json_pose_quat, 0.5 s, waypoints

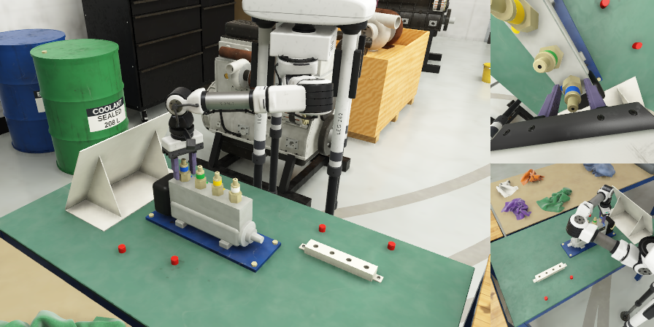R 644 -242 182, 0 -1 -100, 82 -58 0, 44. Base. Camera 1612 250 809, -83 -26 -48, -30 95 1
{"arm": {"position": [0.644, -0.242, 0.182], "rotation": [0.002, 0.889, 0.459, -0.002], "gripper": 0.044}, "base": [0.000, 0.000, 0.000]}

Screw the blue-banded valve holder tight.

{"arm": {"position": [0.645, -0.242, 0.182], "rotation": [0.002, 0.896, 0.443, -0.002], "gripper": 0.001}}
